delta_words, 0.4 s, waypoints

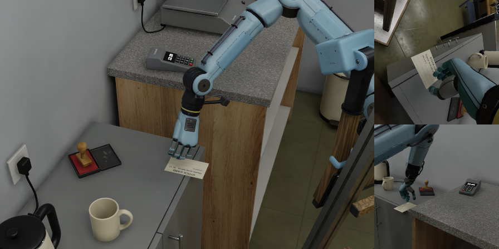R -8 1047 1219, -33 90 29, 6 33 -94, 29, tips 15 25 124, 21 69 125, 4 69 125, -12 70 122, -27 73 109. Camera 1103, 1 61 79, 100 -1 0

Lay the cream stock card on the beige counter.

R right 64 up 2 near 34 tipaway 19 ccw 28 tipright 2 open 1t500499500i500499500m500501500r500500500l500498501
